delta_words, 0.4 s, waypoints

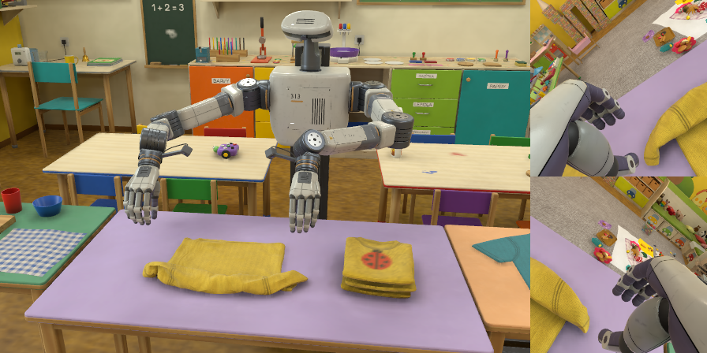R -313 601 1237, 2 98 -22, -13 -21 -97, 45, tips 15 17 125, 21 77 125, 4 77 125, -12 77 121, -27 79 109. L 75 599 1185, -7 98 -21, 13 21 97, 46, tips 15 -16 124, 21 -77 126, 4 -77 125, -12 -78 122, -28 -79 109. Camera 752, 0 37 93, 100 1 0

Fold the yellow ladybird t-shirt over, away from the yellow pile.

R right 60 down 29 away 104 tipaway 8 tipleft 2 open 4t500498500i500503500m500502500r500502500l500502500 L left 35 down 30 away 117 tipaway 7 tipright 3 open 4t500502500i500498500m500498500r500498500l500498500
